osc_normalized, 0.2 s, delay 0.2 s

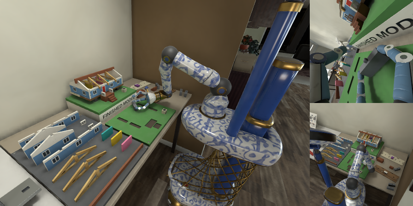R 553 137 58, 63 76 -14, -9 -11 -99, 79, tips 0 -45 147, 42 23 147, -42 23 147. Base. Camera 52 821 558, 39 -77 -51, -87 -48 7

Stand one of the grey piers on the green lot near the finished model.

[-0.002, -0.004, -0.003, 0.000, 0.000, 0.000, 0.10, 0.000, 0.000, 0.000, -0.006, 0.000, 0.000, 0.007, -0.001, -0.003, 0.000, 0.000, 0.000]
